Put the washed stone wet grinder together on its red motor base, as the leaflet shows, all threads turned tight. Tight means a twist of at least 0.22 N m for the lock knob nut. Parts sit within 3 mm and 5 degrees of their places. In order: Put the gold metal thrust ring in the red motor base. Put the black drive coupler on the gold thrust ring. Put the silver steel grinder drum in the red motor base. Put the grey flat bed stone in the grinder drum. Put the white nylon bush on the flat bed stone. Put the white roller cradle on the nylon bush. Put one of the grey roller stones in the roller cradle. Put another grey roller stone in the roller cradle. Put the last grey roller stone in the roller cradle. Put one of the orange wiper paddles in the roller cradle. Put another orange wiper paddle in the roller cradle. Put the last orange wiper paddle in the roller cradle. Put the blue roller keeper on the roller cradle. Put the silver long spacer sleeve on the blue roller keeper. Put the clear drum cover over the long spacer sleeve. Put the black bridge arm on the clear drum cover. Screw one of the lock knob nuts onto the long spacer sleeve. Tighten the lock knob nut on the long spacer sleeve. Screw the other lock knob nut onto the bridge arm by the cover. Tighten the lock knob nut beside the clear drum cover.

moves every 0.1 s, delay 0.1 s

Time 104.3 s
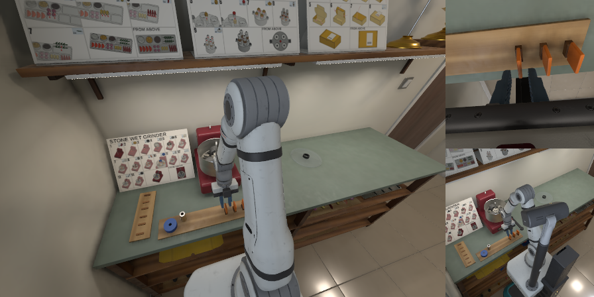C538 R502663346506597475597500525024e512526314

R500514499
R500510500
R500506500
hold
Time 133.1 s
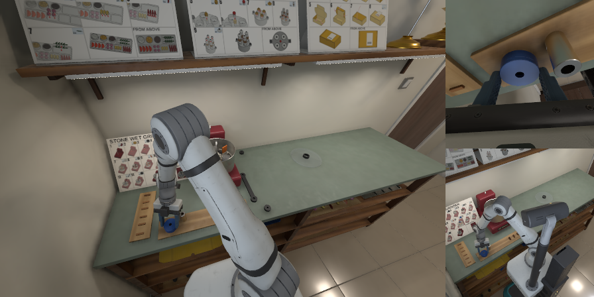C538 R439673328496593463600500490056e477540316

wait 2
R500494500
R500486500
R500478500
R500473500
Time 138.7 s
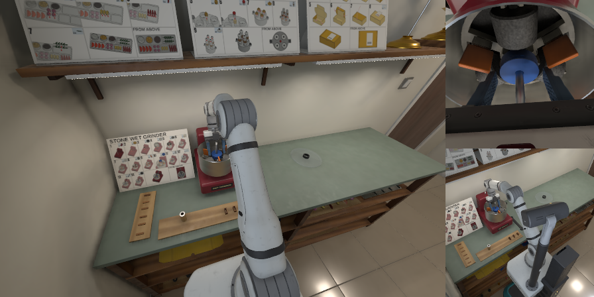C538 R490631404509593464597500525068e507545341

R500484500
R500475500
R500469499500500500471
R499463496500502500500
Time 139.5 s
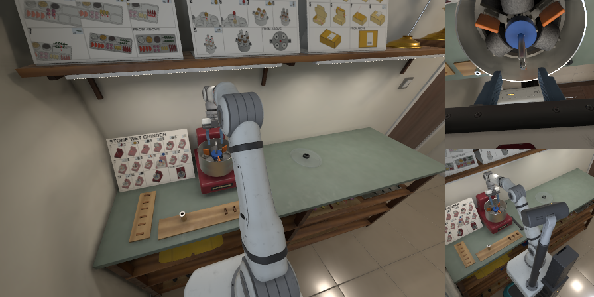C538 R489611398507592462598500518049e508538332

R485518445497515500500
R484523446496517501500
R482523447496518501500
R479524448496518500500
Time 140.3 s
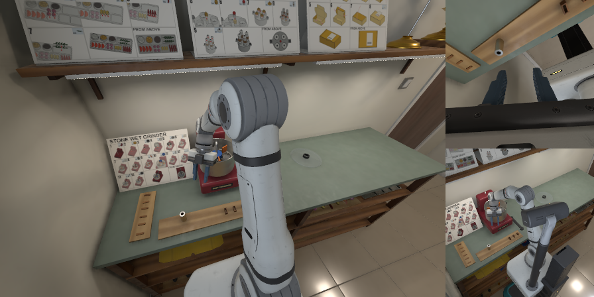C538 R472629353486588455595500469039e509524310

R461532471497515502500
R466534478498513502500
R473535483498511501500
R483532489499508501500
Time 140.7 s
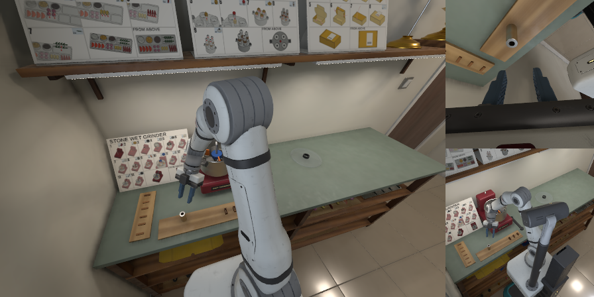C538 R456643340474586456586500450039e503525310

R491527496500506501500
R497520499
R499513500
hold
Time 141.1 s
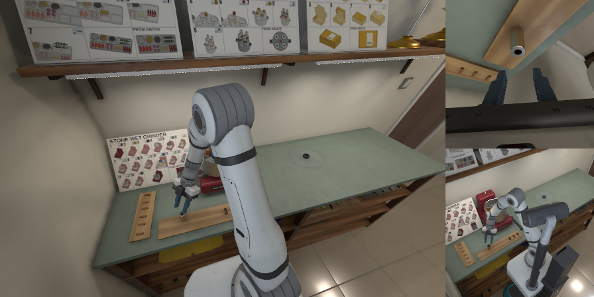C538 R451655337470585457581500442039e498530316

R500501500
hold
hold
R500507500499500501500
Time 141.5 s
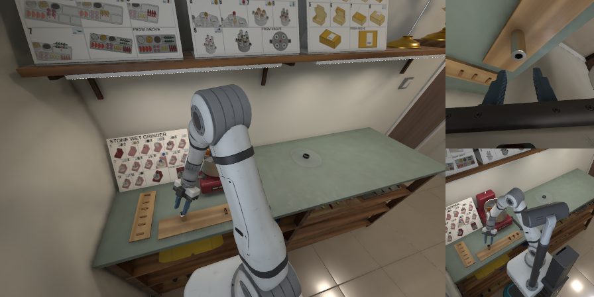C538 R451656337470585457581500442039e497530317

R500514500
R500520500
R501521500
R501519499
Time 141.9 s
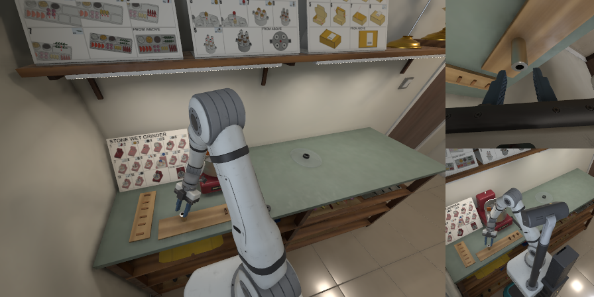C538 R451663337469584456581500442039e495533320

R500515500
R500509500
R500504500
hold
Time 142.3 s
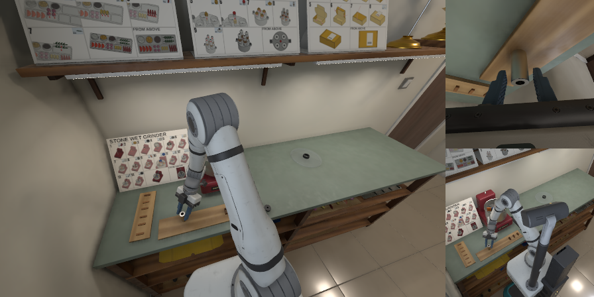C538 R451668337469584457581500442039e492537325

hold
R500500500500500500475
hold
hold
hold
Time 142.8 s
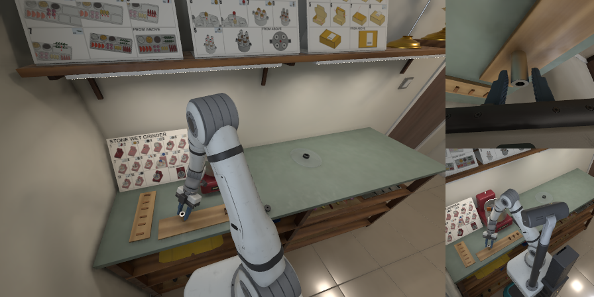C538 R451669337469584457581500442030e492537325

hold
hold
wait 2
R500494500
R500487500
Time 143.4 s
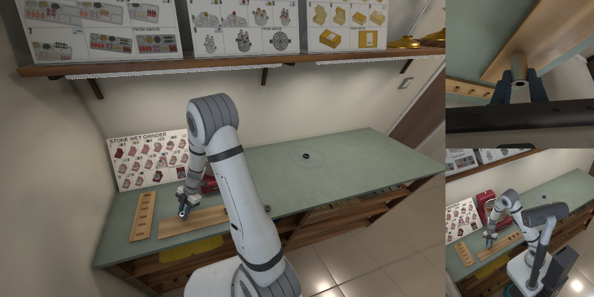C538 R451668337469584457581500442024e492537325

R501477501
R503468502
R507460505
R512455508
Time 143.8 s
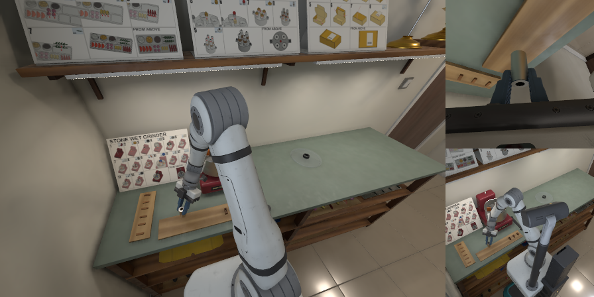C538 R452657337469585457581500442023e496532319

R520452514
R528451519
R534455524
R536459528
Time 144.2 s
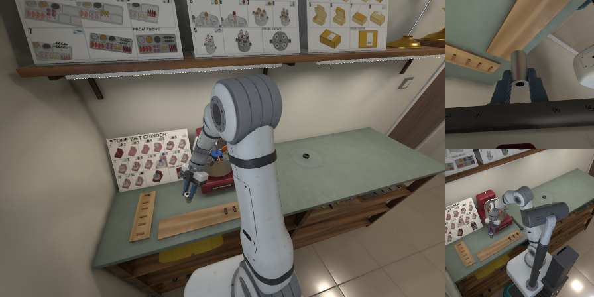C538 R462637344469585457581500442023e507524309

R534462534
R531464539
R526466544
R522468547
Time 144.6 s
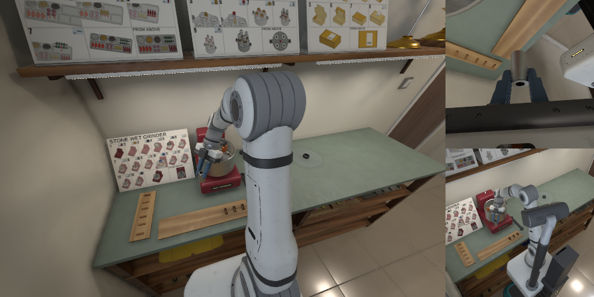C538 R476620360469585457581500442023e515522308

R518470550
R516471551
R513474550
R511477547
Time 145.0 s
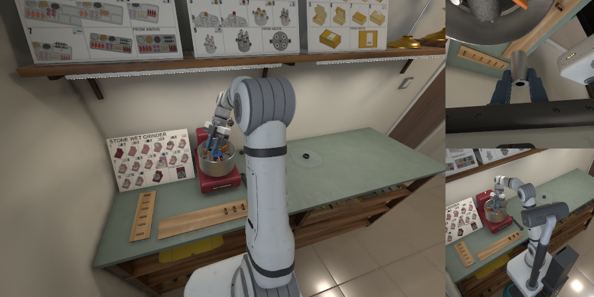C538 R484607381469585457581500442023e517527318

R509481542
R508484538
R507489531
R505494523
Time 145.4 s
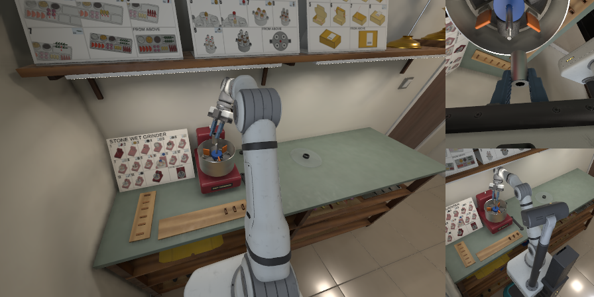C538 R488599399469585457581500442023e517536332

R503500514
R501504506
hold
R500501500
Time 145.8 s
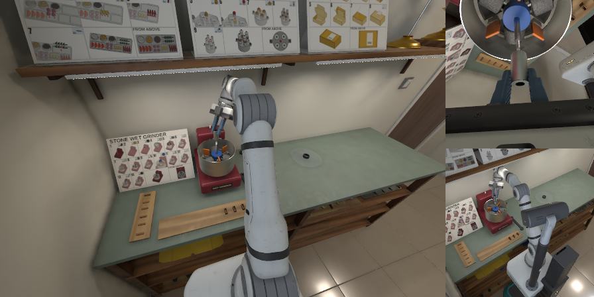C538 R489599404469585456581500442023e518541338

hold
hold
R500503499
R500507499
R500510499
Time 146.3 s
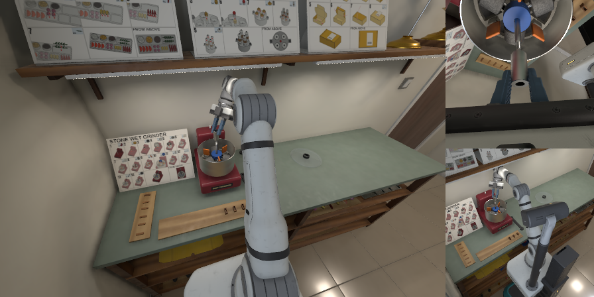C538 R489600404469585457581500442023e518541338

R500511499
R500511499
R500510500
R500510500
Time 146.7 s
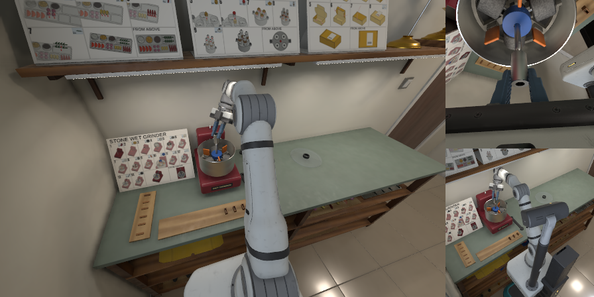C538 R489605404469585457581500442023e518541338

R500511500
R500514499
R501518500
R501522500
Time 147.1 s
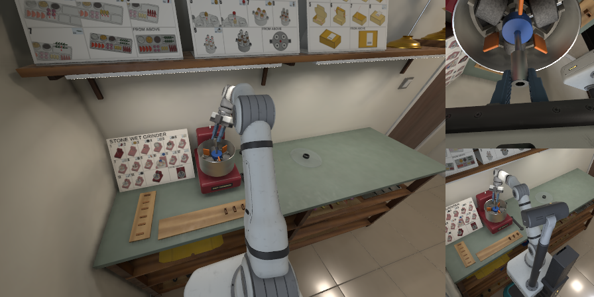C538 R489610404469585457581500442023e517542339

R500525500
R500521500
R500515500
R501508500
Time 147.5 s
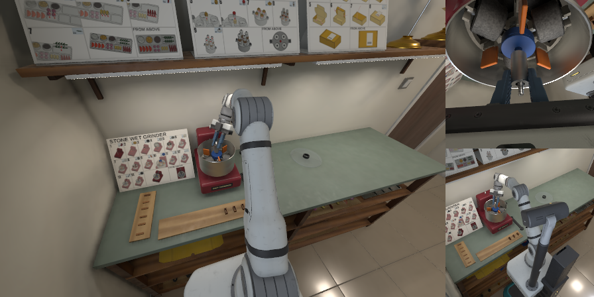C538 R489620404469584456581500442023e517544341

R500505499501500500512
hold
hold
R500502500
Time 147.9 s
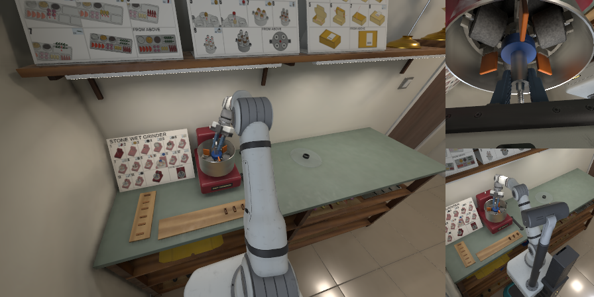C538 R489623404469585457581501442025e517544342

hold
hold
hold
hold
R500492500
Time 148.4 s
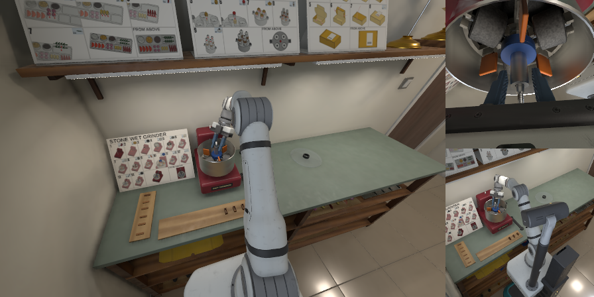C538 R489623404469585457581500442035e517545342

R500484500
R499475500
R501469500500500500520
R511465503502500499500
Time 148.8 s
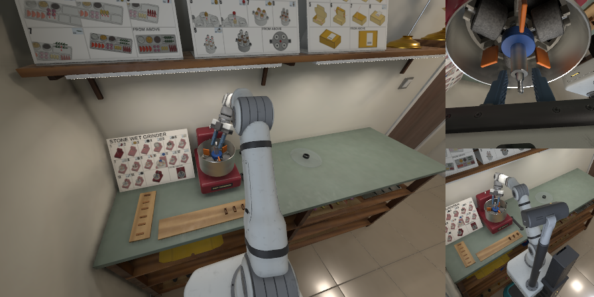C538 R489617404469585457581501442035e517543340

R523467506504500497500
R540484511505500496500
R553504515506500495500
R559515518507500495500
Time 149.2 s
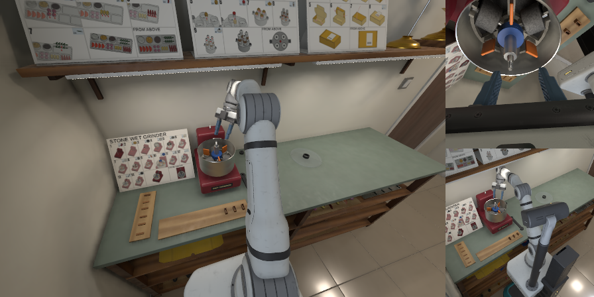C538 R499605407472588462581501442055e521541338

R559519517508500494500
R558520516509500493500
R559520517510500493500
R560520517510500493500
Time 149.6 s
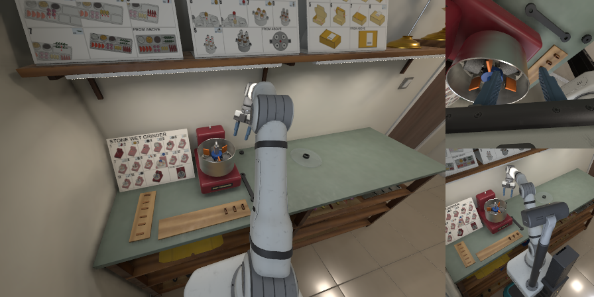C538 R524612414480594472581500442055e530542340

R560521517511500492500
R559521517511500491500
R559520517511500491500
R560520517511500492500
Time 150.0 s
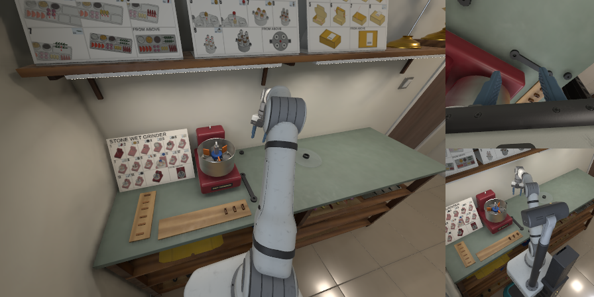C538 R550621422490599487581501441055e539544340

R560521517511500492500
R559521517511500491500
R559520518512500491500
R559520518512500492500
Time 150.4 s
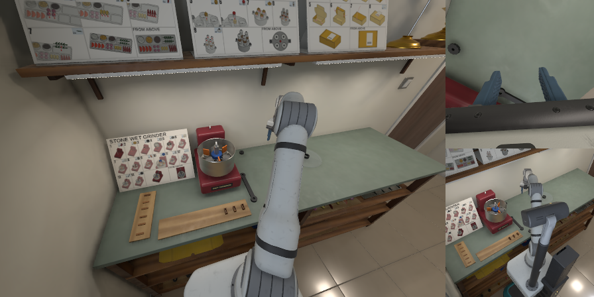C538 R576630429502600503581500441055e548548342

R559520517511500492500
R559520517510500492500
R559520517510500492500
R559520517510500493500
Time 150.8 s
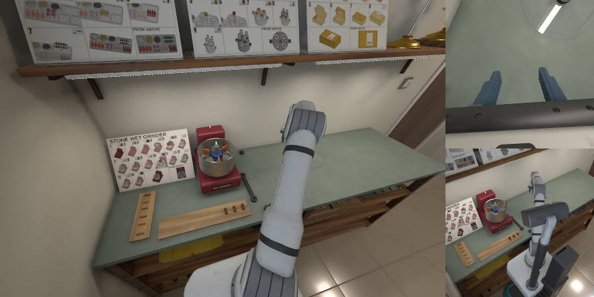C538 R601638437513597518581500442055e558555345

R558520517510500493500
R557521517509500493500
R555522517509500494500
R548526515508500495500
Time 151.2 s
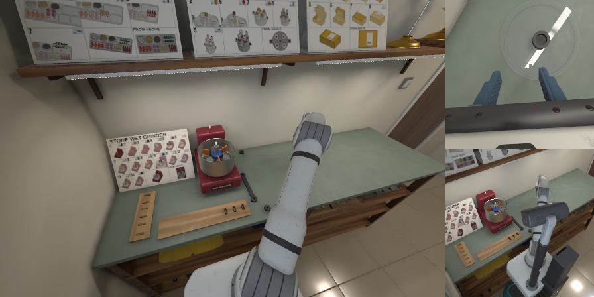C538 R627647444522592531581500442055e569568348

R539529511506500495500
R524529508505500496500
R512527504504500497500
R504520502
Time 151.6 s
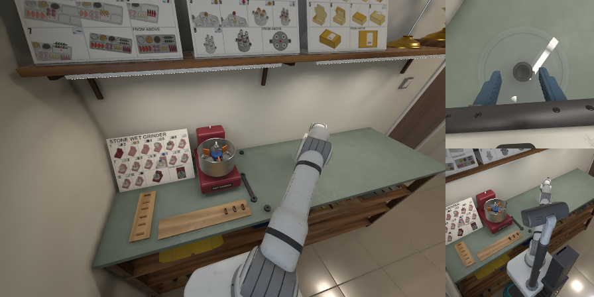C538 R643659449528588539581500442055e577584351

R501513501
R500506501
hold
hold
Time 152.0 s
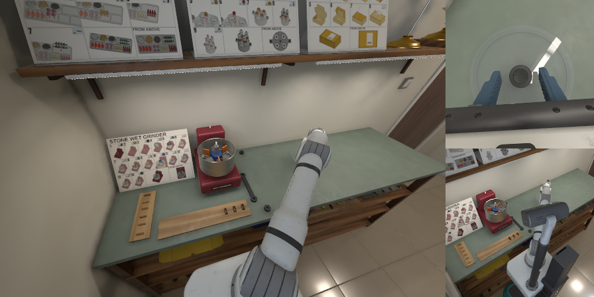C538 R645665449529587541581500442055e578588351

R499505499
R499511499
R500516499
R500517499
